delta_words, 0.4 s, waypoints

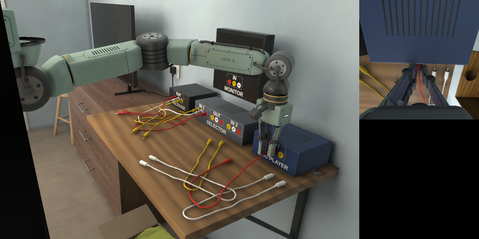R 265 399 751, 2 100 1, 54 0 -84, 11. Base. Camera 458, 1 38 92, 100 -2 0

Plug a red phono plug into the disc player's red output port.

R right 7 away 5 cw 3 close 11 B500500500
